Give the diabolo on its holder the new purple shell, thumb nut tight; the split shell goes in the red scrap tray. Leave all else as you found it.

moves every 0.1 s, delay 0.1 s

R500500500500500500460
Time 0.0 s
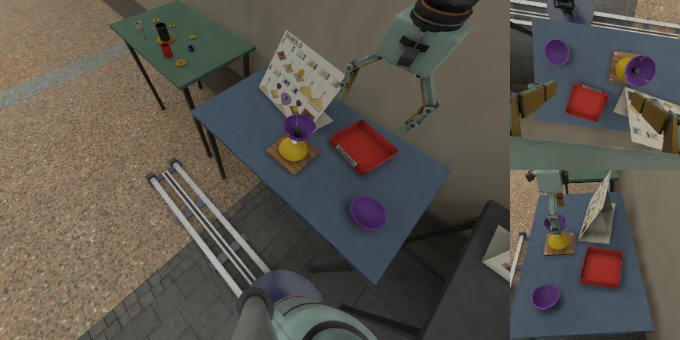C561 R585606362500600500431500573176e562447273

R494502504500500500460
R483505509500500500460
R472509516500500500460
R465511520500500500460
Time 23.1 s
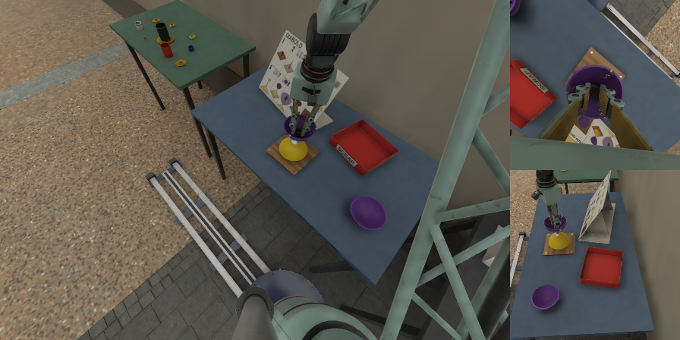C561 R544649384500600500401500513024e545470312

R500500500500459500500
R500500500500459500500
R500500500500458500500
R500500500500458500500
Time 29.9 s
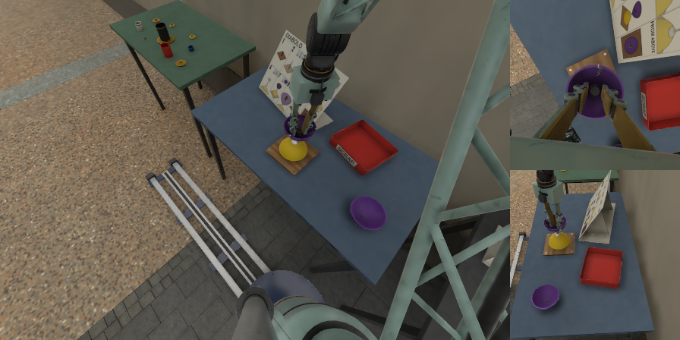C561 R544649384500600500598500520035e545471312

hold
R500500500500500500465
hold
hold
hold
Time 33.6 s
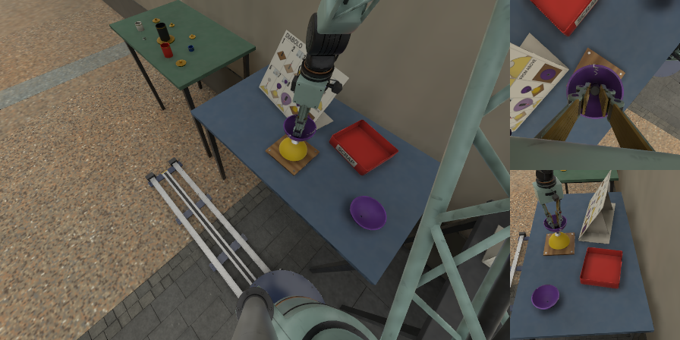C561 R543648384500600500477500403024e545470312

R500501500499458500500
R500501500500458500500
R500501499500459500500
R500501500500459500500
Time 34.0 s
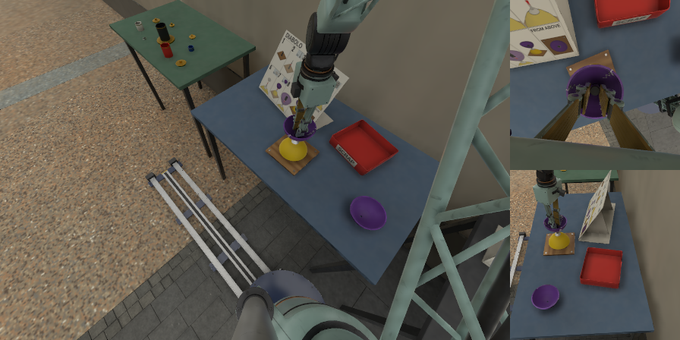C561 R543648384500600500539500408024e545470312

R500501500500458500500
R500501500500458500500
R500501500500459500500
R500501500500459500500
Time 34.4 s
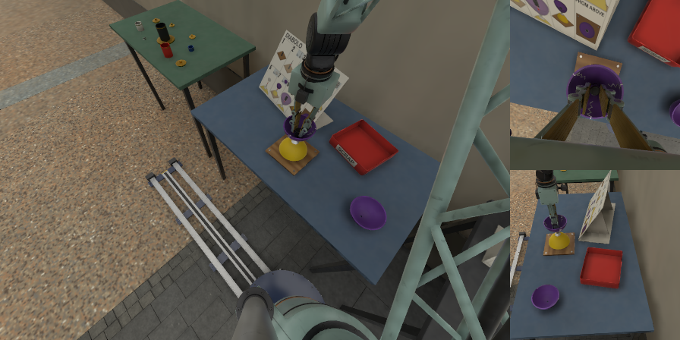C561 R543648384500600500585500448024e545470312

R500501500500468500500
R500501500500484500500
hold
hold
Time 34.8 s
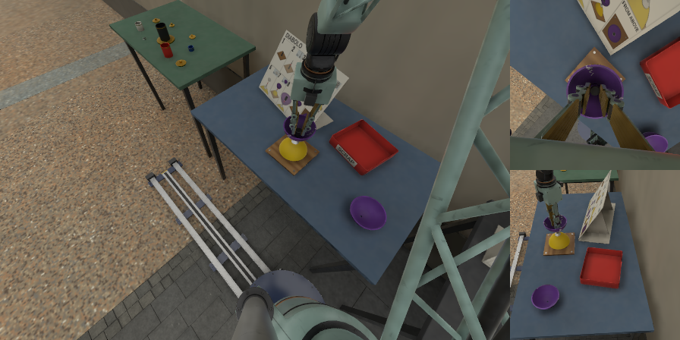C561 R543648384500600500599500483024e545470312

R500501500500501500511
hold
hold
hold
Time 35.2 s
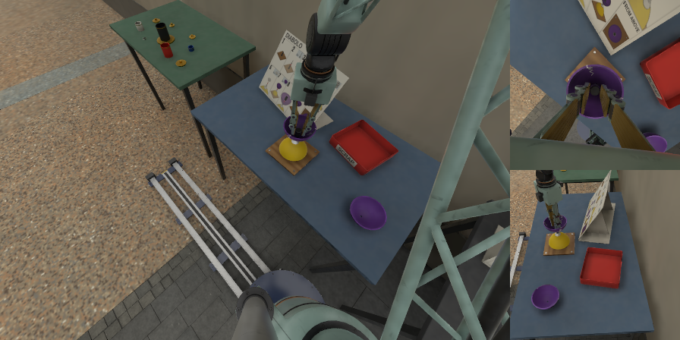C561 R543649384500600500598500482035e545470312

R500500500500503500500
R500500500500517500500
R500500500500533500500
R500500500500540500500
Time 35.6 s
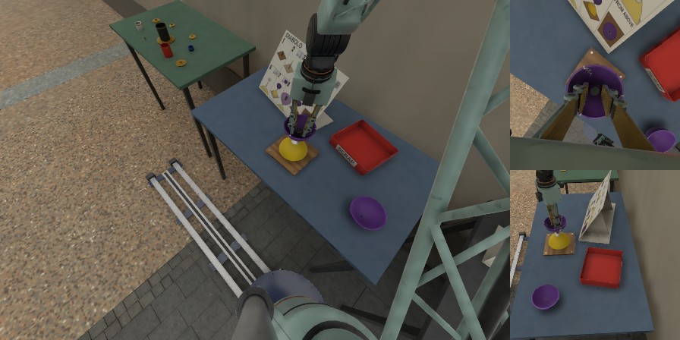C561 R543649384500600500591500459035e545470312

R500500501500542500500
R500500501500542500500
R500500500500541500500
R500500499500541500500
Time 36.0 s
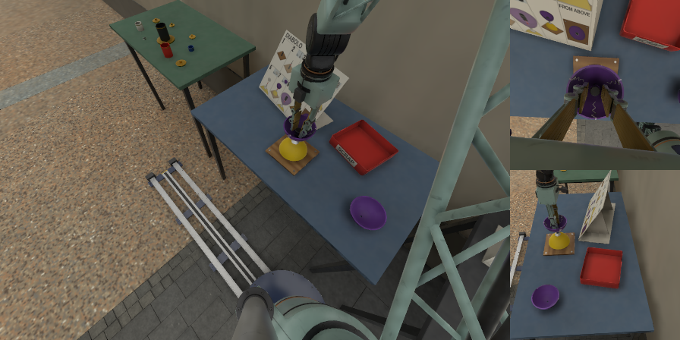C561 R543649384500600500550500413035e545470312

R500500500500541500500
R500500500500541500500
R500500500500541500500
R500500500500542500500
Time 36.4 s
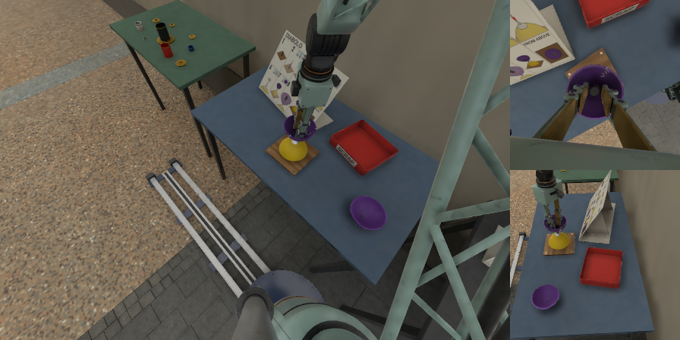C561 R544649384500600500490500400035e545470312

R500500500500542500500
R500500500500541500500
R500500500500541500500
R500500500500541500500
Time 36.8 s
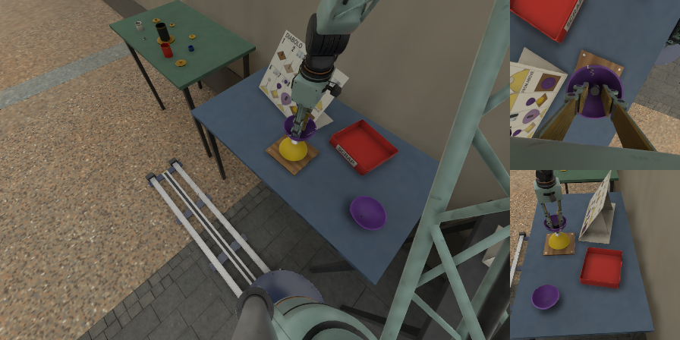C561 R544649384500600500440500420035e545470312

R500500500500541500500
R500500500500541500500
R500500500500541501500
R500500500500541501500
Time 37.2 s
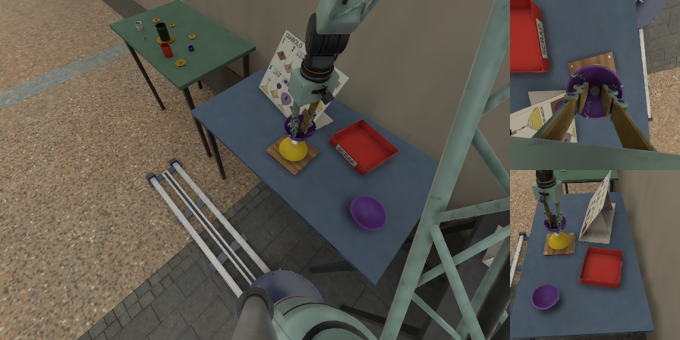C561 R544649384500600500403500478035e545470312

R500500500500541500500
R500500500500541500500
R500500500500541500500
R500500500500542500500
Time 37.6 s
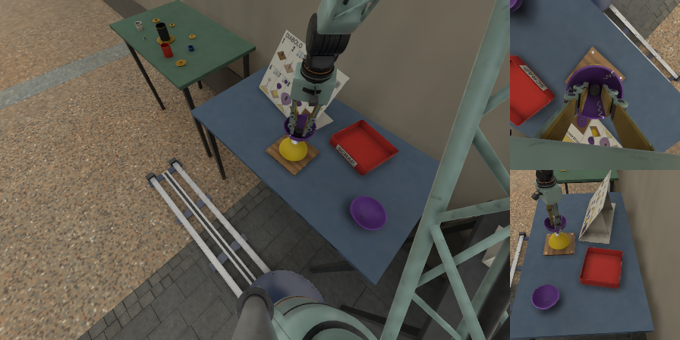C561 R544649384500600500408500538035e545470312

R499500500500542500500
R500500500500541500500
R500500500500541500500
R500500500500541500500
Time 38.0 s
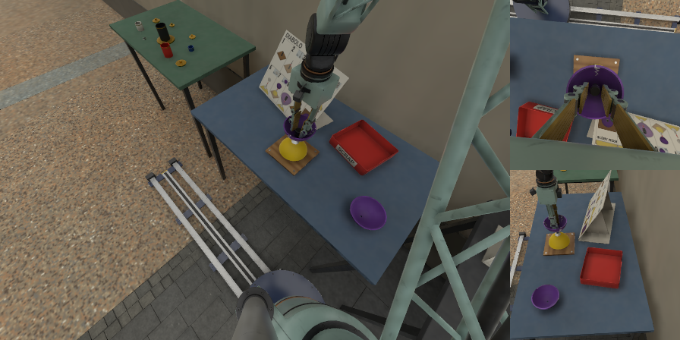C561 R543649384500600500448500585035e545470312

R500500500500541500500
R500500500500541500500
R500500500500541500500
R500500500500541500500
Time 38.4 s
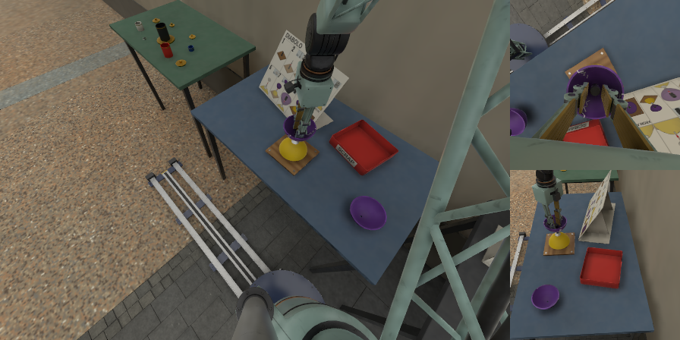C561 R543649384500600500507500600035e545470312

R500500500500532500500
R500500500500516500500
hold
hold
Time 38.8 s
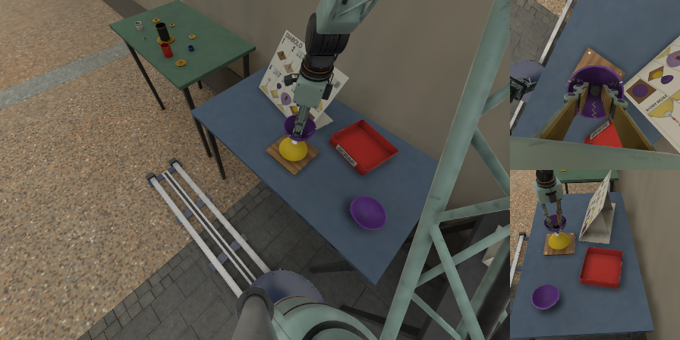C561 R543649384500600500536500593035e545470312

R500500500500499500465
hold
hold
hold
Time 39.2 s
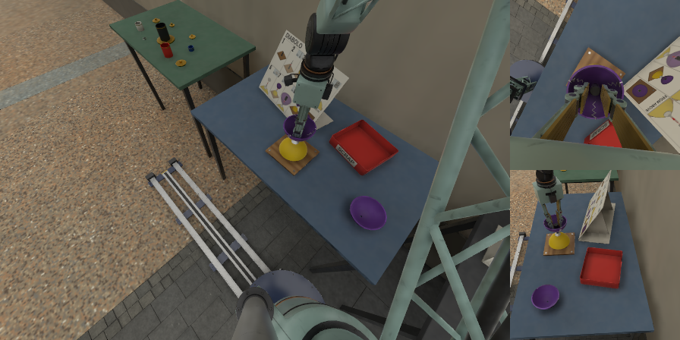C561 R543649384500600500535500593025e545470312

hold
hold
R500500500500497500500
R500500500500483500500
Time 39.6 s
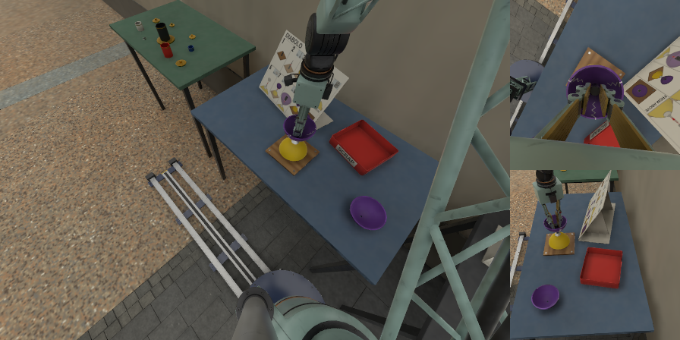C561 R543649384500600500534500594024e545470312

R500500500500467500500
R500500500500460500500
R500500500500459500500
R500500500500458500500
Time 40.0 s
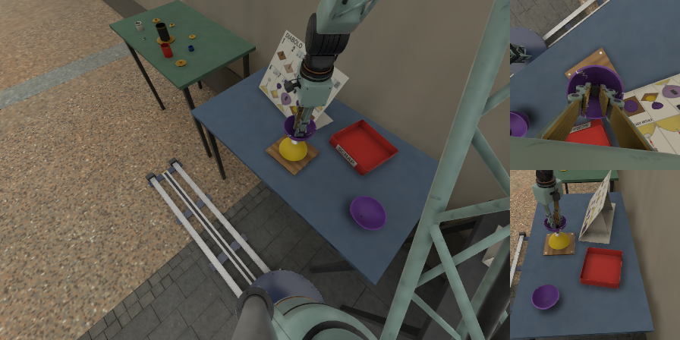C561 R543648384500600500488500599024e545470312

R500500500500458500500
R500500500500459500500
R500500500500459500500
R500500500500458500500
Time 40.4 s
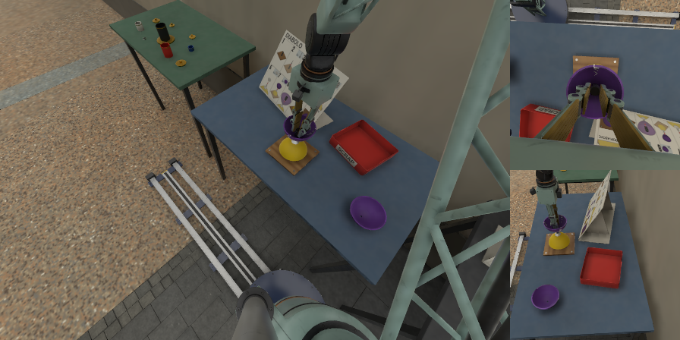C561 R543648384500600500427500568024e545470312

R500500500500458500500
R500500500500459500500
R500500500500459500500
R500500500500459500500
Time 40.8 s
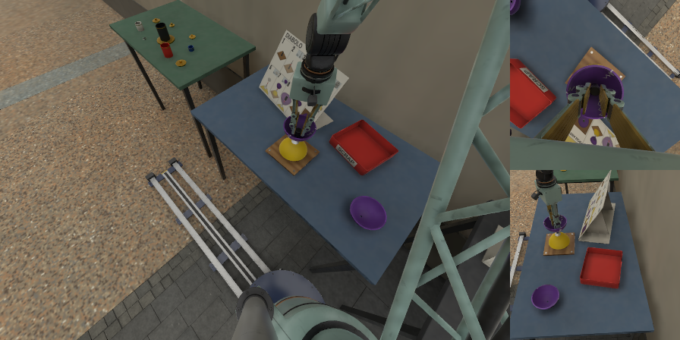C561 R543648384500600500401500512024e545470312

R500500500500458500500
R500500500500458500500
R500501500500459500500
R500501500500459500500
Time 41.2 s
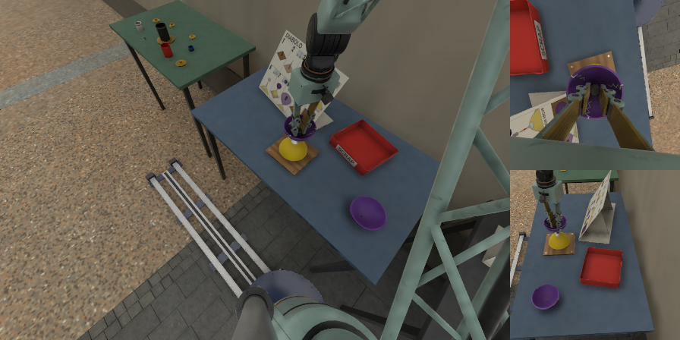C561 R544648384500600500412500452024e545470312

R500501500500458500500
R500501500500458500500
R500501500500459500500
R500501500500459500500
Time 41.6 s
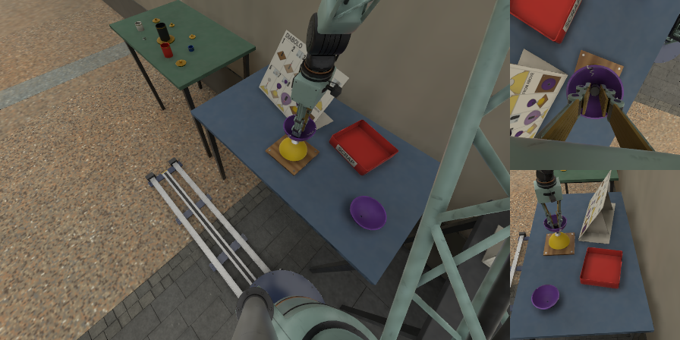C561 R544648384500600500457500410024e545470312

R500501500500459500500
R500501500500458500500
R500501500500458500500
R500501500500459500500
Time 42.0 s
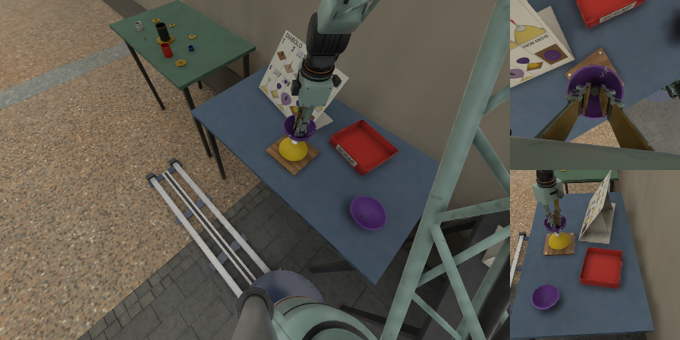C561 R544648384500600500518500402024e545470312

R500501500500459500500
R500501500500458500500
R500501499500458500500
R500501499500459500500
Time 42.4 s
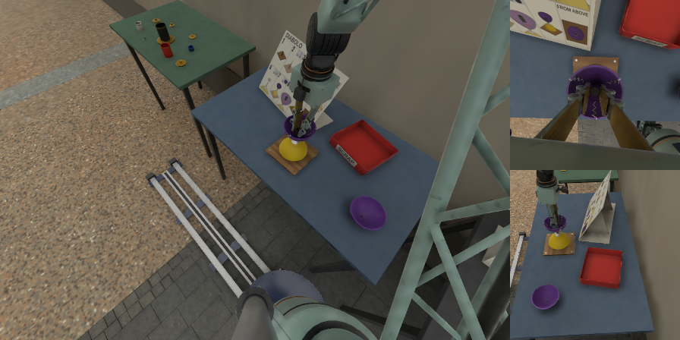C561 R544648384500600500567500426024e545470312

R500501500500459500500
R500501500500459500500
R500499500500468500500
R500496500500484500500
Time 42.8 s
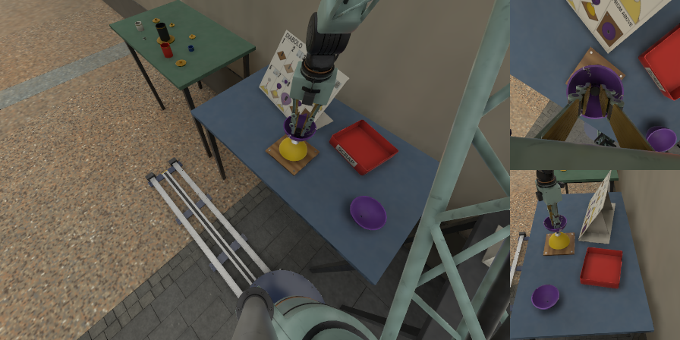C561 R543648384500600500598500481024e545470312

R500495500
hold
hold
hold
R500487500500504500500
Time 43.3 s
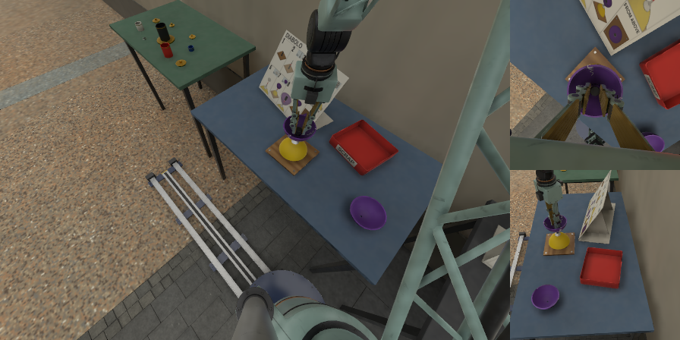C561 R543647384500600500599500484024e545470311

R501474499500507500500
R504461495500508500500
R509460489500508500500
R520468477499508500500
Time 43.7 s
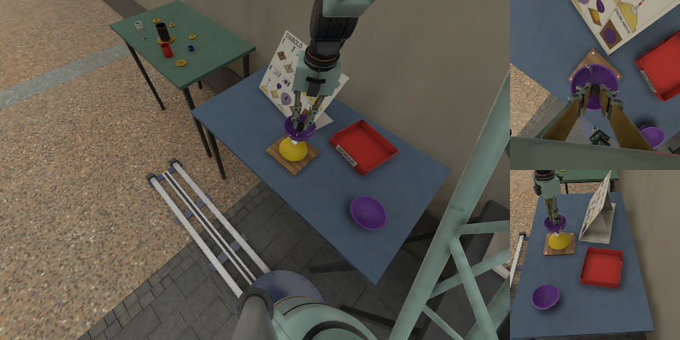C561 R545635383500600501597500475024e546462301

R529481467499509500500
R534495462499509500500
R535502460499508500500
R534512462498508499500
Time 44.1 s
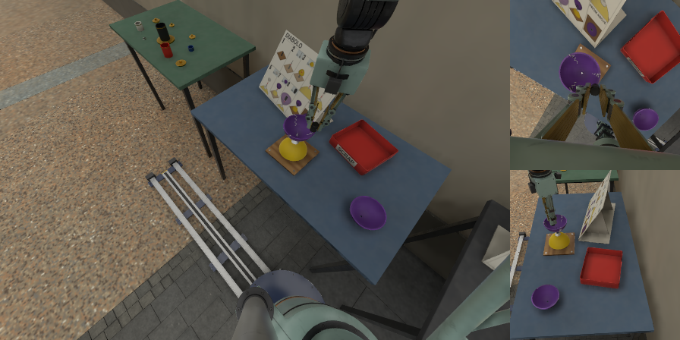C561 R557628369499600502593502462024e553454289

R531522465498508499500
R521536476498508498500
R512546486498508498500
R504553495498509498500
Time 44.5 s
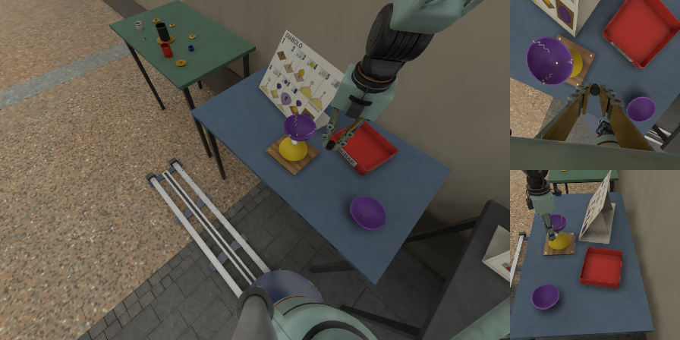C561 R568639357499600501587502452024e560458294

R501554499499508499500
R500554500501508499500
R500553500501508499500
R499546500502508500500
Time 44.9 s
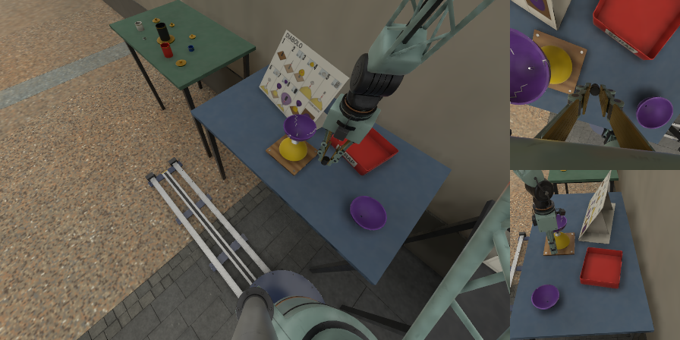C561 R569663356500600499581499441024e562472312

R499537500501508500500
R500527499501509500500
R500519499501508500500
R500509500
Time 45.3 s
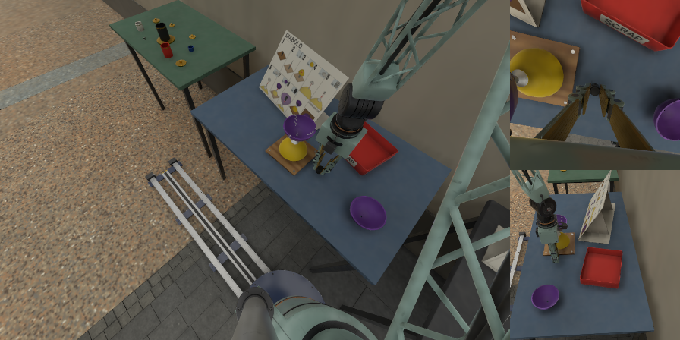C561 R569677356500600499572500431024e564480322

hold
R500500500500500500500
hold
hold
R500502500
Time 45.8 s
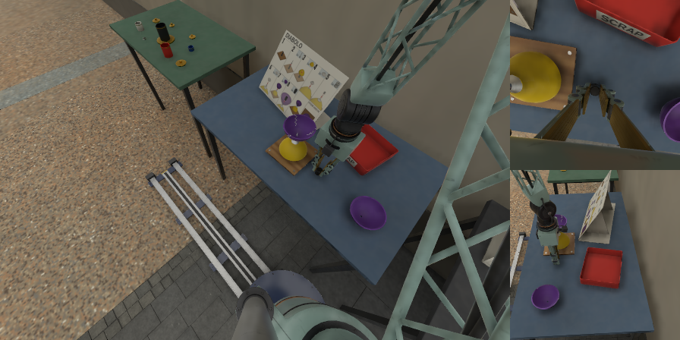C561 R569679356500600500571500430024e564481322

R500504500
R500506500
R500505500
R500500500
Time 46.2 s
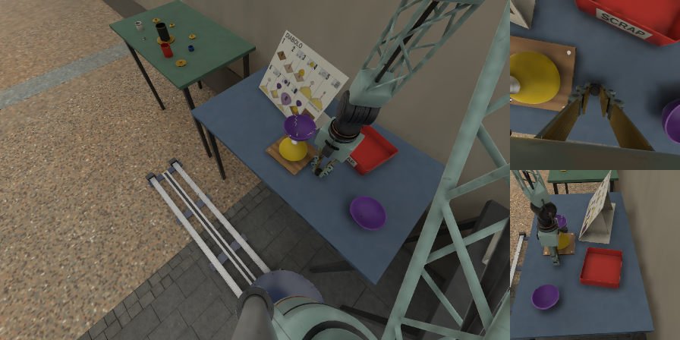C561 R569680356500600500571500430024e564482324

hold
hold
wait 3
R500500500500500500522
hold
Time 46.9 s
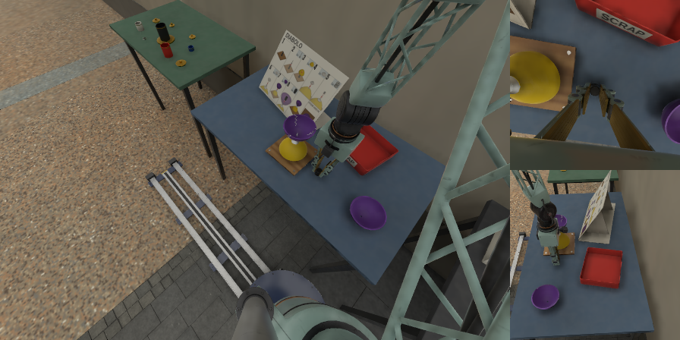C561 R569680356500600500571500430024e564482324

hold
hold
hold
R500491500
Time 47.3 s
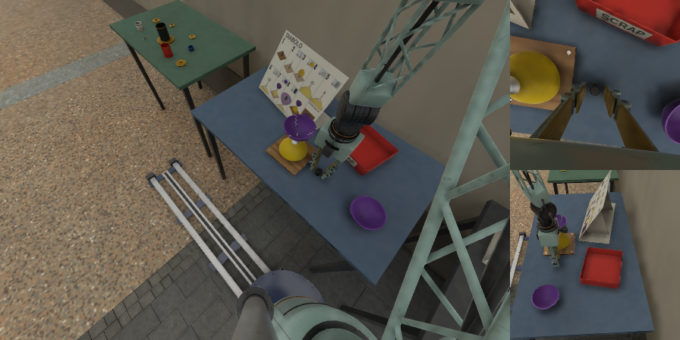C561 R569680356500600500571500430046e564482324

R500478500
R500464499
R500457500
R500451500
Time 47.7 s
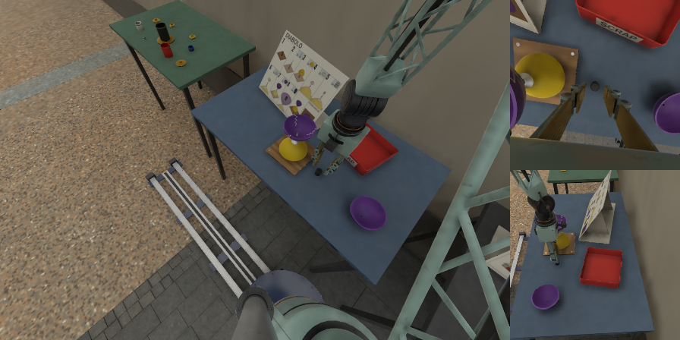C561 R569667356500600501571501430046e562472313

R500448500
R500447500
R499447502499501500540
R493451509499501500540
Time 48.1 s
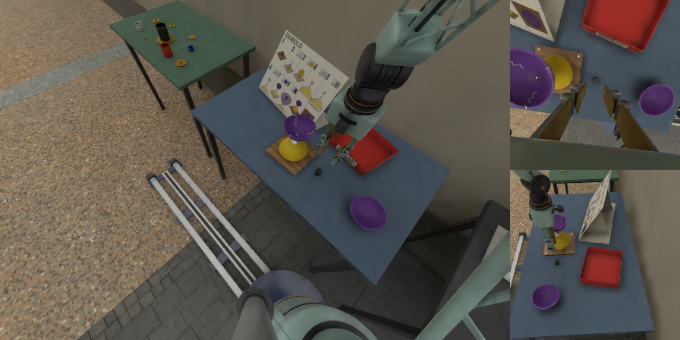C561 R569644356500600501571501429046e559458295

R484458518499500500540
R475472529499500500540
R469486537499500500540
R465496541499500501540
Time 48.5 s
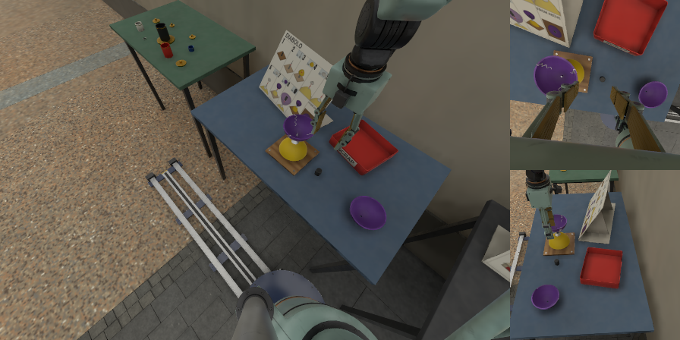C561 R559631366501600501571500429098e553456291

R464501541499500501540
R467510537500500501540
R472523532
R482531522
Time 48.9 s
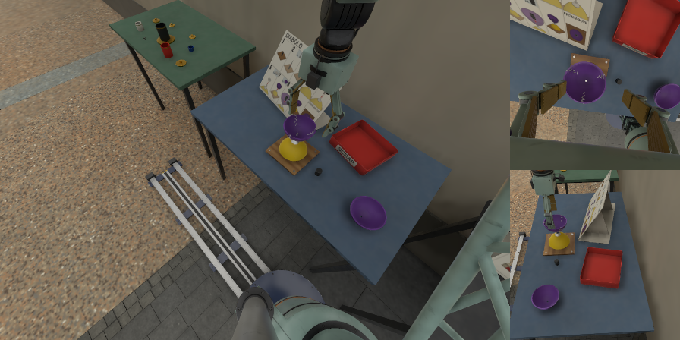C561 R547633380501600498570498429148e547461299

R492532510
R498526502
R500519500
R500510500
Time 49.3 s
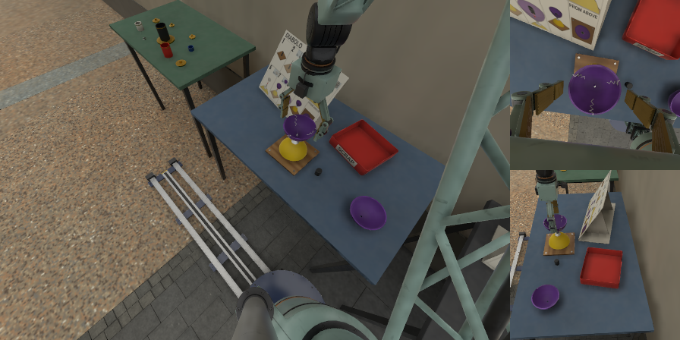C561 R543646384500600499571499429152e545469311

hold
hold
R500501500501500500461
R500501500
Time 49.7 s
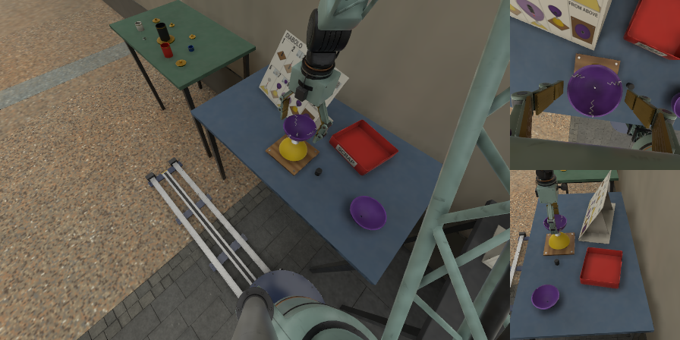C561 R544647384500600500571500429152e545470311

hold
hold
hold
hold
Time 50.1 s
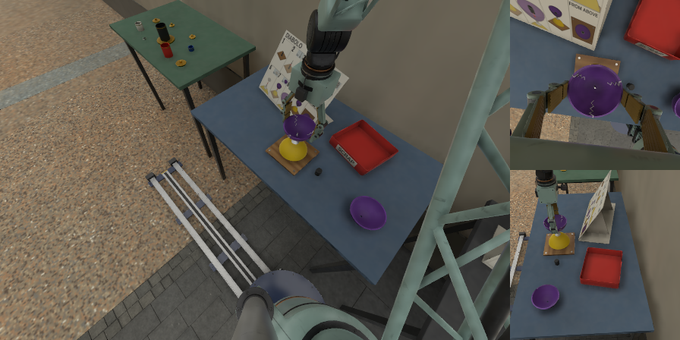C561 R543647384500600500571500429125e545469311

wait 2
R500494500
R500487500
R500479500
R501475500
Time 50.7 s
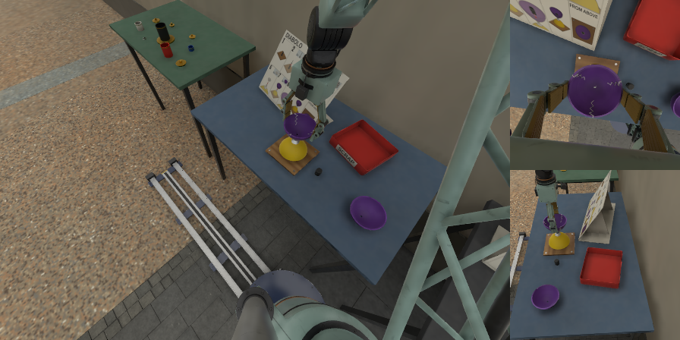C561 R544643384500600501571500429125e545467308

R505474500
R511476501
R526484502
R540492502
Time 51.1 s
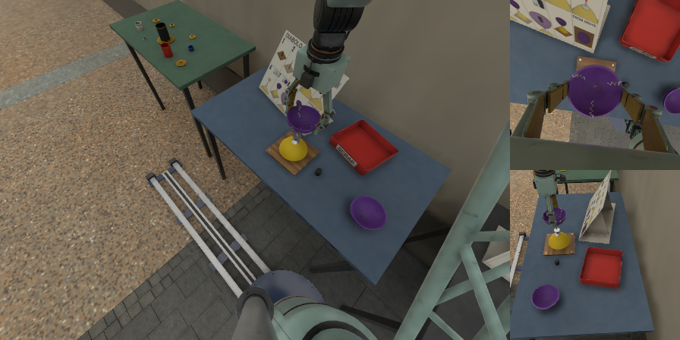C561 R547633384500600501571500429125e548463302

R549501503
R551505503
R552507503
R552507502
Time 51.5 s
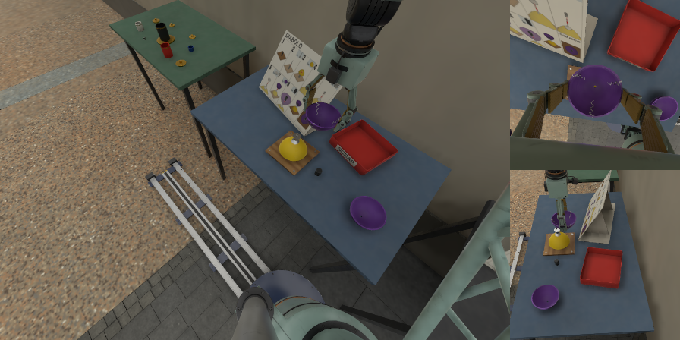C561 R567633386498600500571501429125e560465304

R552507502
R552507503
R552507503
R552508503
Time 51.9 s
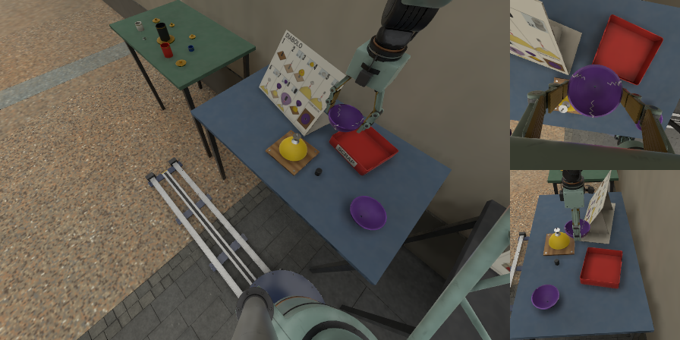C561 R590636387498600500571501429125e572469306

R551510503
R550513503
R547520502
R542526502
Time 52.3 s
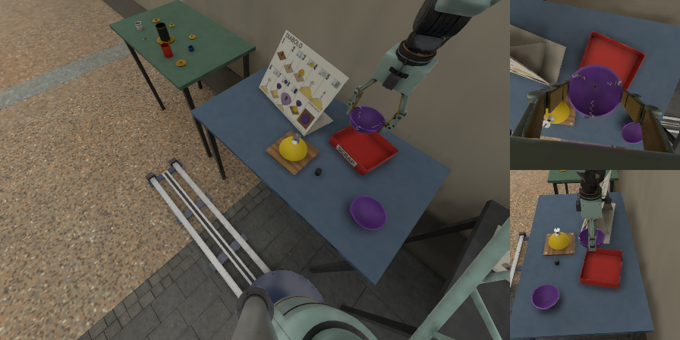C561 R611641388498600500571501429125e585475310

R531533502
R519536502
R508533501
R502525500
